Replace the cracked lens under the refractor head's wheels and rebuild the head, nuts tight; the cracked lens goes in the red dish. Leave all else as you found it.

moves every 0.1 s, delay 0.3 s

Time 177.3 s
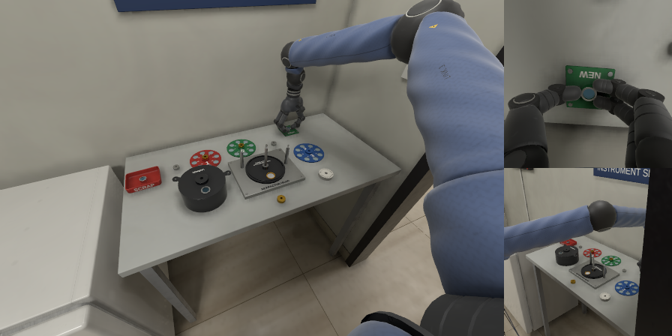C543 R543643473500600500408500461018t500477659i515515661m485520660e588525377 E487543

Rm500496499
Ri500498499m500495498
Rt500504498i500497499m500494497
Rt500505498
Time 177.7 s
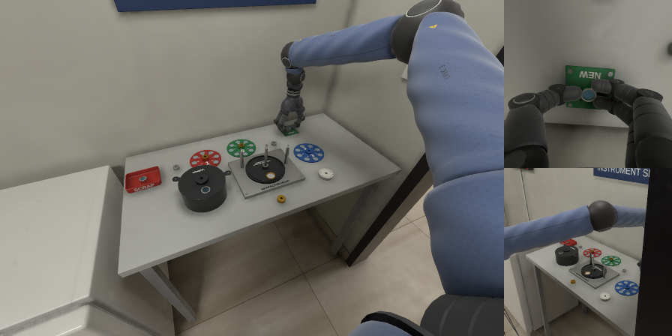C543 R543643473500600500408500461015t500479658i515514659m485520660e588525377 E487543

Ri500496499m500493497
R499497499t500505498
R499492499
R499484498
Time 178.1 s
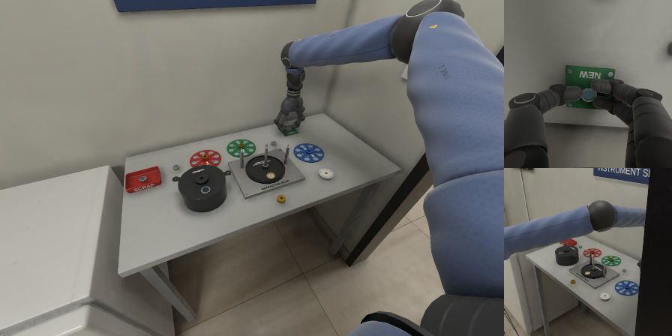C543 R543643473500600500408500461014t500480658i515513659m485520660e588525377 E487543

R498472493
R496462486
R492460476
R489463467m500493497
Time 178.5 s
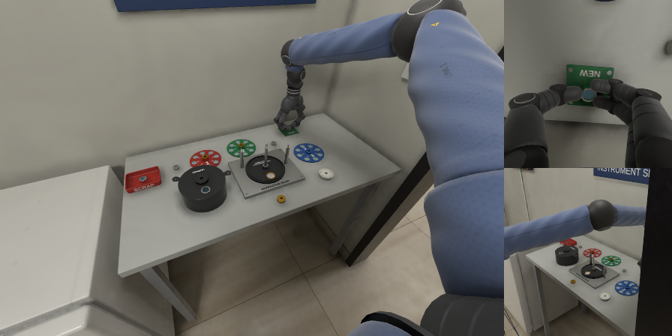C543 R543639472500600500408500461013t500480658i515513659m485519660e589521375 E487543

R487468461t500506498m500492497
R486472457t500507497i500496498m500491496e517483487
R485476455e516485488
R484477455e515488489
